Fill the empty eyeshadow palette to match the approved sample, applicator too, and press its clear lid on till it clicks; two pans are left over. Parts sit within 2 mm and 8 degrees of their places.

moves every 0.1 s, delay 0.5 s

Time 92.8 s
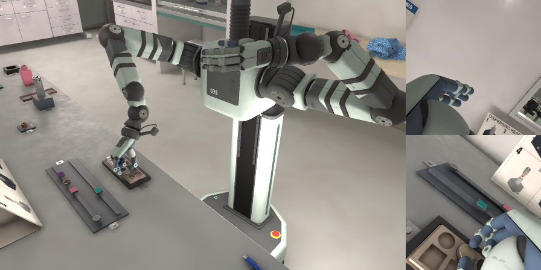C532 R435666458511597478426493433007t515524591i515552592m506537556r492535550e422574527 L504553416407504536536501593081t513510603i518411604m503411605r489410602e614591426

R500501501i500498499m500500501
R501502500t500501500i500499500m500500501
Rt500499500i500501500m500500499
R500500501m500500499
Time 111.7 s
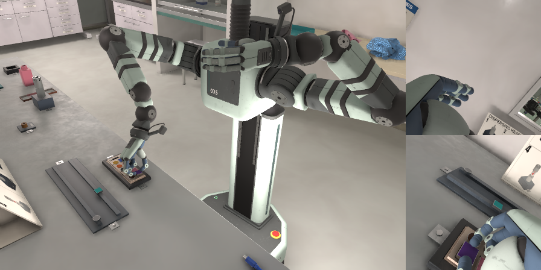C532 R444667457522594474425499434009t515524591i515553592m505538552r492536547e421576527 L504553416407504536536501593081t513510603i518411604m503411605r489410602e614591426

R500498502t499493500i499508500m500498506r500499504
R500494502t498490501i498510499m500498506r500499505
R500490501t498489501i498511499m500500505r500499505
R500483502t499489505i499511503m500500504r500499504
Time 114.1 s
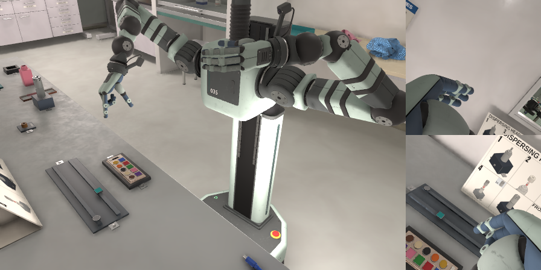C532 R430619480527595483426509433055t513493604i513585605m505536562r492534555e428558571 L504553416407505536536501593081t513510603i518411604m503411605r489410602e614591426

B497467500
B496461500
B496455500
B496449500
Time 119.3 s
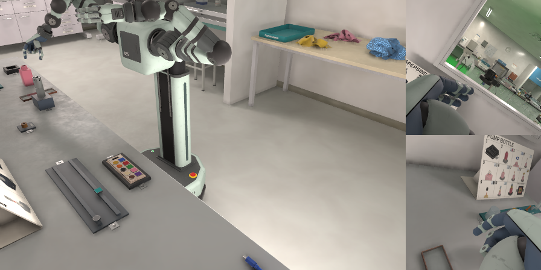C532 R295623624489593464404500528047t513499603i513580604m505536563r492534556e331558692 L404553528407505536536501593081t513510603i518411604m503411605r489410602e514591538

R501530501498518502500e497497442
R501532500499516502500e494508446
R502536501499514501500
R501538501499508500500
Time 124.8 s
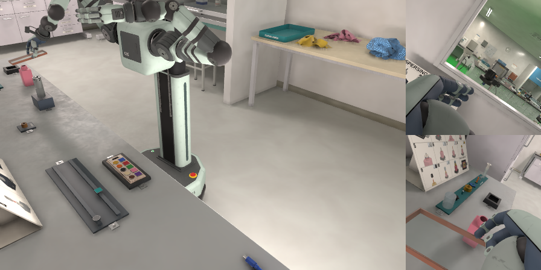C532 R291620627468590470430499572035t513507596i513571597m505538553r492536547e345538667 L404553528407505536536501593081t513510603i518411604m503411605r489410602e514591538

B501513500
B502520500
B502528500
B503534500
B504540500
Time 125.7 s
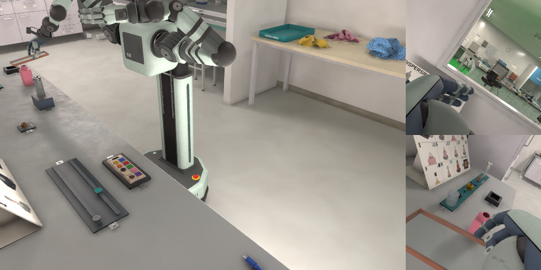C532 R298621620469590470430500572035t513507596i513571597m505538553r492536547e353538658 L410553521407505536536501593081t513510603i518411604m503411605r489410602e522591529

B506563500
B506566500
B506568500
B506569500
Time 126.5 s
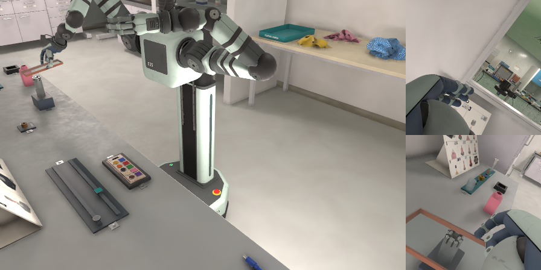C532 R330621584468590470430499572035t513507596i513571597m505538553r492536547e386538621 L442553485407505536536501593081t513510603i518411604m503411605r489410602e555591492

B506566500
B506563500
B506559500
B505555500
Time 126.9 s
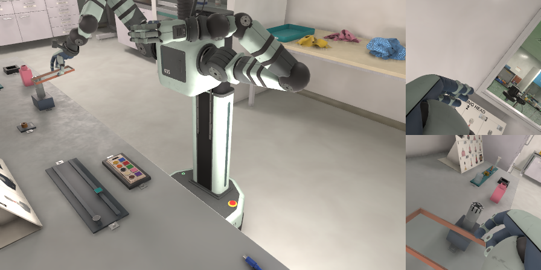C532 R350621562468590470430499572035t513507596i513571597m505538553r492536547e406538599 L463553462407505536536501593081t513510603i518411604m503411605r489410602e575591470

B504551500
B504546500
B504540500
B503534500
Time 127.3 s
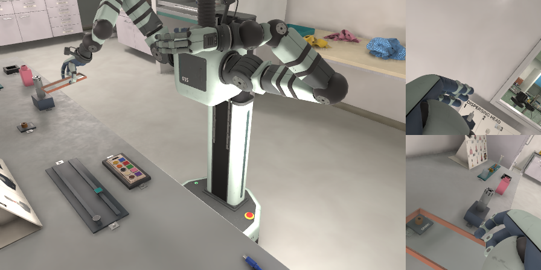C532 R369620540468590470430499572035t512507596i513571596m505538553r492536547e424538578 L482553441407504536536501593081t513510603i518411604m503411605r489410602e593591449

B502527500
B502520500
B501513500
B501507500
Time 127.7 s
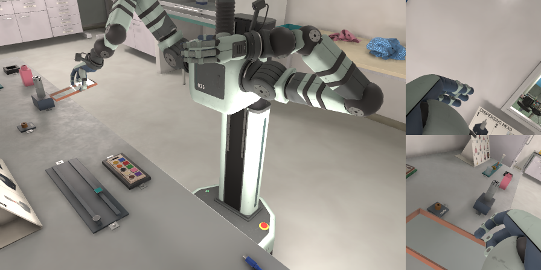C532 R383620525468590470430499572035t512507596i513571596m505538553r492536547e438538564 L496553425407504536536501593081t513510603i518411604m503411605r489410602e607591434

hold
hold
hold
hold
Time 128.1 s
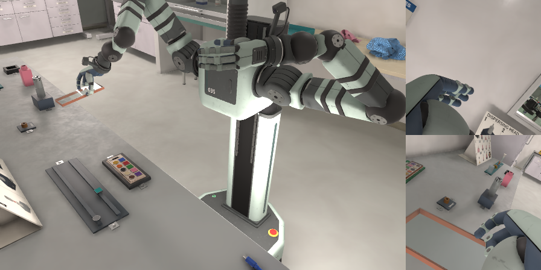C532 R390620517468590470430499572035t512507596i513571596m505538553r492536547e444538557 L503553417407504536536501593081t513510603i518411604m503411605r489410602e613591427

hold
R506499495500496500500
R511500488500491500500
R516500482500486500500
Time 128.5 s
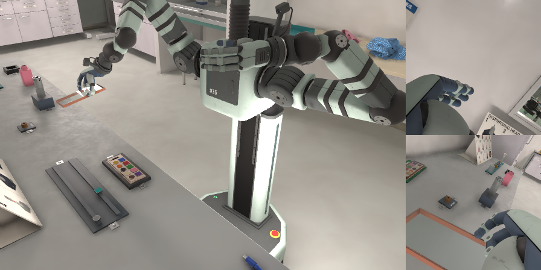C532 R390621516468590470430499572035t512507596i513571596m505538553r492536547e444538556 L503553417407505536536501593081t513510603i518411604m503411605r489410602e613591427

R519499478500483500500
R520499476499482500500
R521500476500482500500
R521500476500482500500
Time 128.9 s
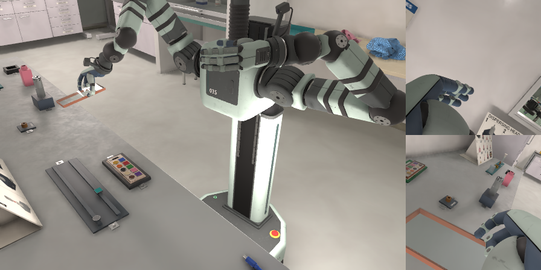C532 R392621514470590469427499569035t512507596i513571596m505538553r492536547e445538556 L503553416407505536536501593081t513510603i518411604m503411605r489410602e613591427

R520499475500481499500
R520499476499481499500e493505505
R521500476499482500500e485510505
R521500475499482500500e480514503
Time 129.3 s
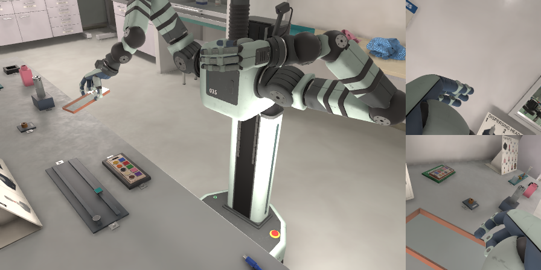C532 R401621504478590462413499549035t512507596i513571596m505538553r492536547e447537556 L503553416407504536536501593081t513510603i518411604m503411605r489410602e613591427

R520500475500482500500e483512501
R520499475500481500500
R521500476500481499500
R521501476500482499500
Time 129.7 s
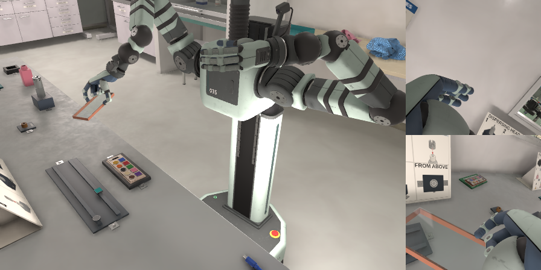C532 R410620493489590458403499524035t512507596i513571596m505538553r492536547e444538557 L503553416407504536536501593081t513510603i518411604m503411605r489410602e613591427

R520504476499482500500
R517511478499482500500
R514520483500482499500
R509527490500481499500
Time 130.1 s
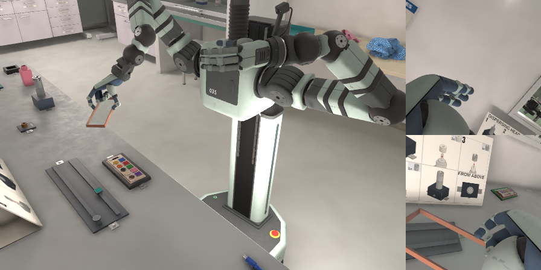C532 R419621482501590457400499496035t512507596i513571596m505538553r492536547e440542557 L503553416407505536536501593081t513510603i518411604m503411605r489410602e613591427

R504531496499481500500
R501533499499482500500
R500534501499482499500
R500536501499484499500
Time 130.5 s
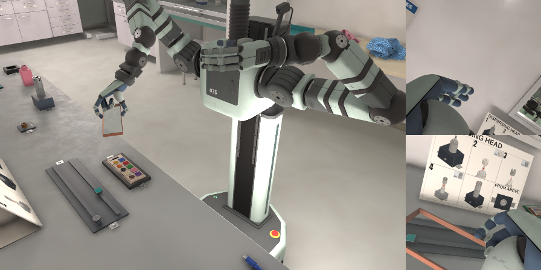C532 R428624471512590459405499470035t512507596i513571596m505538553r492536547e435546554 L504553416407504536536501593081t513510603i518411604m503411605r489410602e613591427

R499538501500488500500
R500538501500493500500
R501535501
R501527501
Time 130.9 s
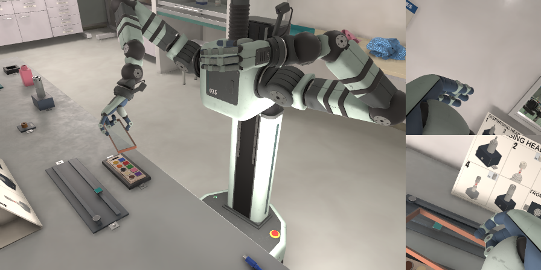C532 R429638469523590464416499445035t512507596i513571596m505538553r492536547e424559557 L503553417407505536536501593081t513510603i518411604m503411605r489410602e613591427

R501518501
R501508501
hold
hold
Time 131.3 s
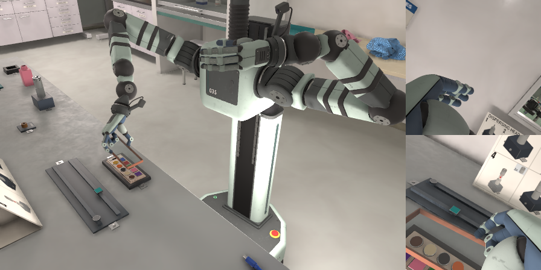C532 R429654469529590467425500434035t512507596i513571596m505538553r492536547e417571556 L503553416407505536536501593081t513510603i518411604m503411605r489410602e613591427

R500502500498500497500
R499506500496500493500
R498508500495500491500
R499507500495500492500
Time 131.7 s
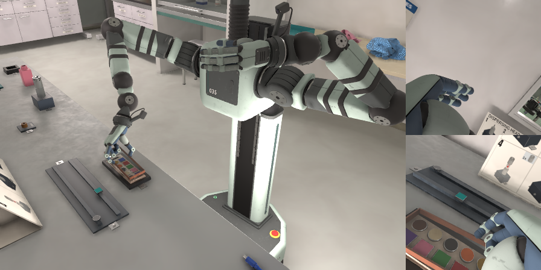C532 R429661469528590467425500434035t512507596i513571596m505538553r492536547e416574554 L503553417407505536536501593081t513510603i518411604m503411605r489410602e613591427

R500505501
R501504501498500499500
R501502499
R502502499
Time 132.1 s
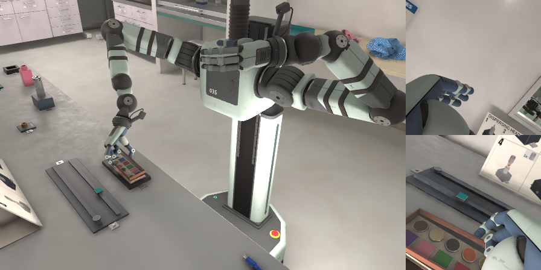C532 R429663469534587464425502434035t512507596i513571596m505538553r492536547e415579557 L503553416407505536536501593081t513510603i518411604m503411605r489410602e613591427

R503500500
R503500501501500500500
R503500502
R503500503
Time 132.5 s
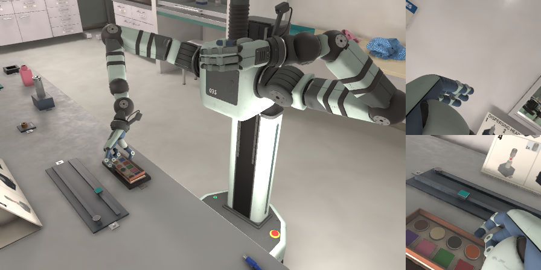C532 R429665469539583461425503433035t512507596i513571596m505538553r492536547e414582558 L503553417407505536536501593081t513510603i518411604m503411605r489410602e613591427

R502501503500500501500t502514499
R501501503499500502500
R500502502498500502500
R499502501498500502500
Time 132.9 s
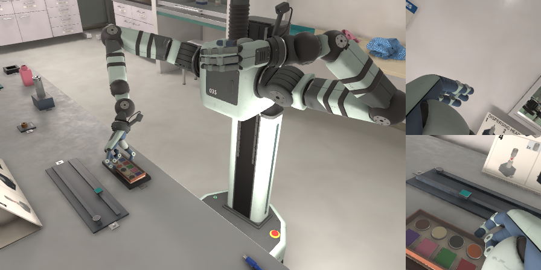C532 R430665468539584461425503433035t512507596i513572596m505538553r492536547e414581557 L503553417407505536536501593081t513510603i518411604m503411605r489410602e613591427

hold
hold
hold
R500500500501500501500t501507500i501493499
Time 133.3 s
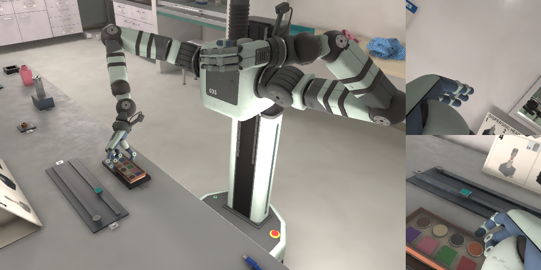C532 R430666469537584460425501434035t513507596i513572596m505538553r492536547e414582558 L503553416407505536536501593081t513510603i518411604m503411605r489410602e613591427

R499500500502500502500t500501500i500500501
R500499500503500503500t500500501
R500498500504500504500t500499502i500501502
R501497500504500503500
R501495500504500503500t499499502i500501502
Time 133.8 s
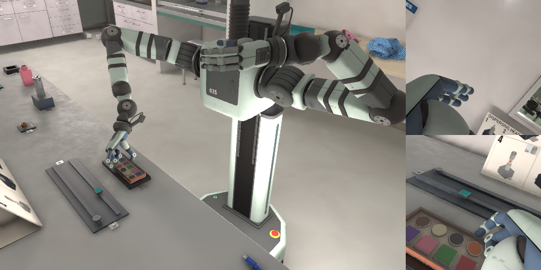C532 R430666469535584460425499434035t513507596i513572596m505538553r492536547e414582558 L503553417407505536536501593081t513510603i518411604m503411605r489410602e613591427

R500490500504500504500t499497505i500503505
R499487499504500504500t500498504
R497489494504500503500t501498502i500502502m500499504r500499503
R494493489504500503500t501499500m500500505r500499504
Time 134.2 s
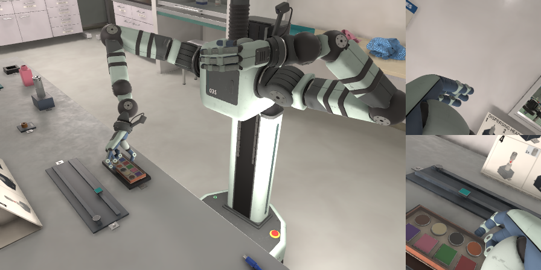C532 R430666469531588464425499433038t513505597i513574598m505538553r492536547e415579554 L503553416407505536536501593081t513510603i518411604m503411605r489410602e613591427

R490497485t500498499i500501499m500500505r500499504
R489500484m500500505r500499504
R492503488i500501500m500500504r500499504
R495504493m500500504
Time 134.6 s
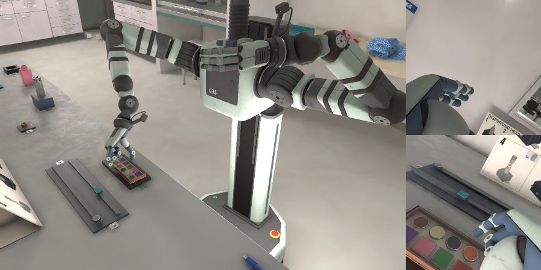C532 R429662468527591469425499433043t512502602i513577603m505538553r492536547e417573550 L503553417407505536536501593081t513510603i518411604m503411605r489410602e613591427

R498505497m500500502r500499502
R499506500
R500506501t499500500
R501508502
